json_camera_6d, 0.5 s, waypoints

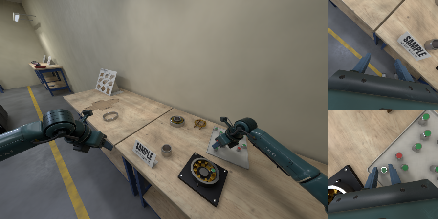R 292 197 607, -19 62 76, 89 -22 40, 30. L -266 157 467, 8 57 82, 99 7 -15, 68. Base. Head -1 29. Camera 514, 0 -87 -49
{"right": {"position": [0.292, 0.197, 0.607], "rotation": [-0.420, -0.753, 0.506, 0.887, -0.223, 0.404], "gripper": 0.030}, "left": {"position": [-0.266, 0.157, 0.467], "rotation": [0.145, -0.818, 0.557, 0.986, 0.075, -0.147], "gripper": 0.068}, "base": [0.000, 0.000, 0.000], "head": [-0.020, 0.514]}

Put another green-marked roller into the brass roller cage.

{"right": {"position": [0.292, 0.207, 0.612], "rotation": [-0.422, -0.753, 0.505, 0.886, -0.225, 0.405], "gripper": 0.030}, "left": {"position": [-0.265, 0.156, 0.466], "rotation": [0.144, -0.820, 0.555, 0.987, 0.075, -0.145], "gripper": 0.068}, "base": [0.000, 0.000, 0.000], "head": [-0.020, 0.514]}
